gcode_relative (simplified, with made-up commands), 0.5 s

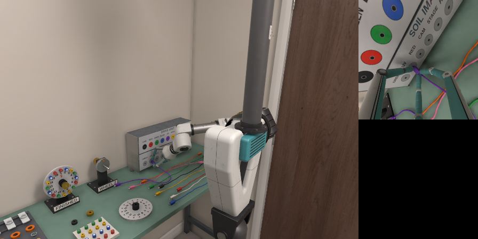R 647 -284 49, 75 -3 -66, -66 2 -75, 15, tips 0 -22 200, 8 7 199, -7 6 199. Base. Camera -272 614 716, 61 -74 -29, -77 -64 2

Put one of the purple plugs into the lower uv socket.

G91 G1 X1.1 Y-0.2 Z0.9 A0.0 B0.0 C0.0 S22.6
M100 (index) 0.4 -9.3 -2.7
M100 (middle) -0.5 -11.5 -2.7
